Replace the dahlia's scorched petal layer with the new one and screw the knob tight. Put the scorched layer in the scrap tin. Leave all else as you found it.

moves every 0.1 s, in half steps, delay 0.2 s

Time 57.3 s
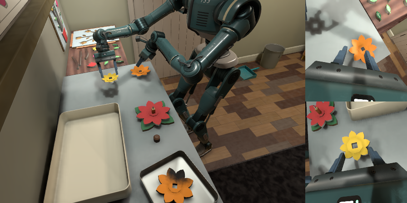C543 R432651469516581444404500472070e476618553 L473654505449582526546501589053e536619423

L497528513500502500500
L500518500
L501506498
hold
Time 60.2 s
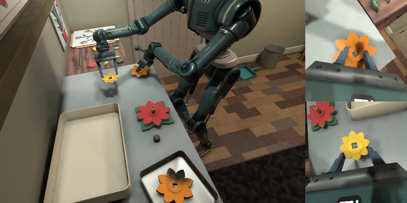C543 R432651469516581444404500472070e476618553 L470672515450581530551500586046e535627434

L503418487
L509438455
L517464423
L520486405500498500500
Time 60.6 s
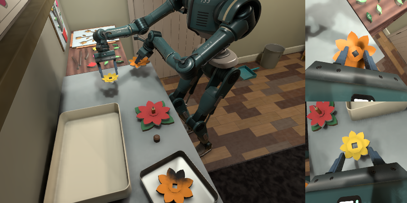C543 R432651469516581444404500472070e476618553 L470654514450581530551500586046e531619431

L519496399
L521502397
L522502396
L523502397501498498500
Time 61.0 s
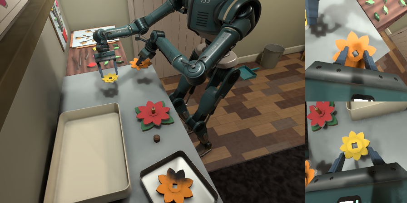C543 R432651469516581444404500472070e476618553 L474649494450581529550500587046e540616415

L523502397
L521500397e574470442
L521500397e575466448
L522500396500498500500
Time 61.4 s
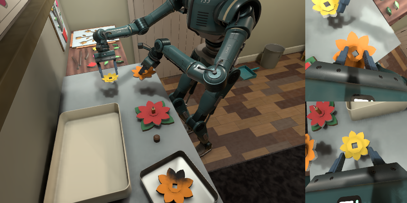C543 R432651469516581444404500472070e476618553 L479650472450581529549499587046e556613400

L523502397
L523502397
L521500397
L521500397498498499500
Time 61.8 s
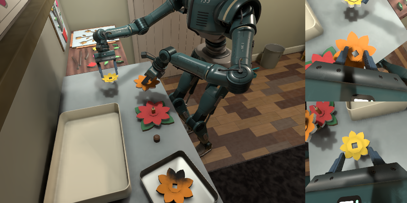C543 R432651469516581444404500472070e476618553 L484650449449581529548499588046e573606390

L521504400
L519514415
L514522433
L508528462
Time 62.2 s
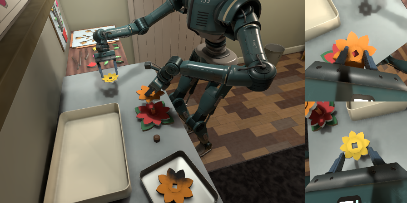C543 R432651469516581444404500472070e476618553 L489650426449582528547499588046e587600386

L502530488
L500520500
hold
hold
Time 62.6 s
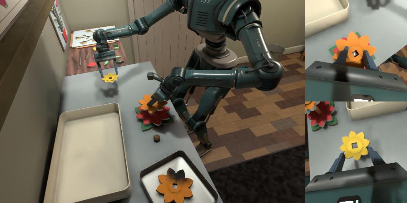C543 R432651469516581444404500472070e476618553 L491655417449582528547499588046e591600385

hold
L500502500503498500500
L501506498
L500510497
L501510498
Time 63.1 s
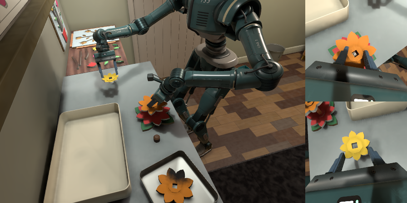C543 R432651469516581444404500472070e476618553 L491656417449581528547499588046e591601386

L500512500
L500512500
L499512502502500501500
L500510500
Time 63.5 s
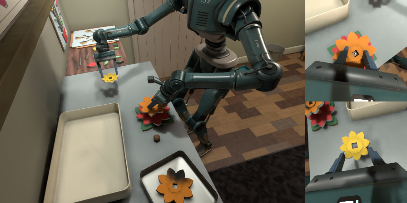C543 R432651469516581444404500472070e476618553 L491659417449581528546498589046e591601386

L500512500
L500512500
L500512503
L500510500
